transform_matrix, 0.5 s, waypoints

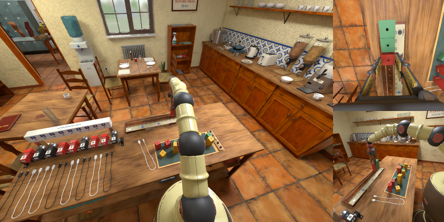R 712 -456 171, 0 0 -100, -92 40 0, 39. Base. Camera 46 134 947, 57 -45 -69, -61 -79 0
matrix: -0.397 -0.918 0.003 0.712 -0.918 0.397 -0.005 -0.456 0.003 -0.004 -1.000 0.171; gripper: 0.039
base: 0.000 0.000 0.000

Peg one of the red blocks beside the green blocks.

matrix: -0.395 -0.918 0.008 0.710 -0.918 0.395 -0.012 -0.457 0.007 -0.012 -1.000 0.164; gripper: 0.000
